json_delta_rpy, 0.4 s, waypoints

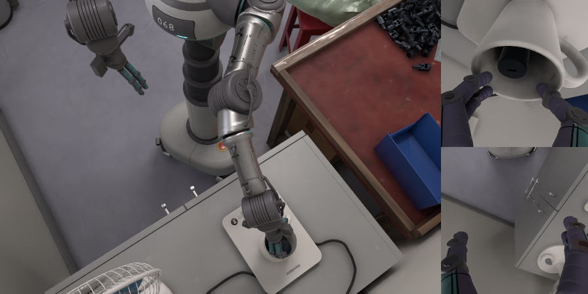R 326 8 339, 0 0 -100, 0 100 0, 83, tips 0 -50 96, 8 49 97, -8 49 97. L 435 437 119, 7 45 -89, -98 -12 -13, 40, tips 0 26 96, 8 -25 97, -8 -25 97. Camera 585 353 966, -32 -16 -93, -44 90 0

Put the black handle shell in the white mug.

{"right": {"position": {"x": -0.1, "y": 0.1, "z": 0.0}}, "left": {"position": {"x": -26.3, "y": -1.6, "z": 44.1}, "thumb": {"thumb_x": 0.0, "thumb_y": -0.3, "thumb_z": 0.0}, "index": {"index_x": 0.0, "index_y": -0.3, "index_z": 0.0}, "middle": {"middle_x": 0.0, "middle_y": -0.4, "middle_z": 0.0}}}
